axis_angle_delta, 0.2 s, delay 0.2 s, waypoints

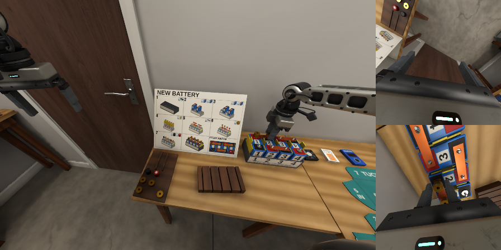R 445 -450 121, 0 0 -100, -91 41 0, 32. L 490 320 321, 0 0 -100, 0 100 0, 110. Base. Camera 122 -14 536, 73 -13 -67, -17 -98 0

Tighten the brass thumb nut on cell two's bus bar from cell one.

right position: 0.0 0.0 0.1; rotation: 0.00 0.00 1.00 55.7; gripper: 3.1
left position: 0.0 0.0 0.0
base: 0.0 0.0 0.0
